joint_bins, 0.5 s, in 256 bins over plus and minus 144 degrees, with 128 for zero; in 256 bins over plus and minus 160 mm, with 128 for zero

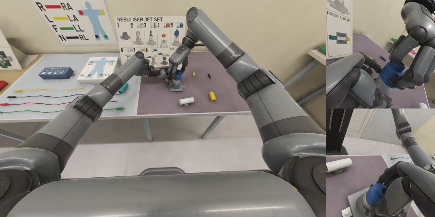R joints 69 35 -40 67 104 -103 -79, 607 -100 103, 1 1 -100, -57 82 0, 40, tips 18 16 124, 26 72 125, 6 71 124, -14 43 56. L joints 57 22 -40 58 119 -61 1, 616 -93 54, -60 -70 -38, -76 65 -1, 34, tips 17 -11 124, 26 -79 125, 6 -44 75, -13 -40 67. Torso joints 519. Base. Camera 120 -3 483, 57 -2 -82, -4 -100 0

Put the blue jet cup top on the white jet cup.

128 128 128 128 128 128 128 66 128 128 128 128 128 128 128 128 128 128 128 128 128 128 128 128 128 128 128 63 128 123 128 127 130 128 128 128 128 128 128 128 128 128 128 128
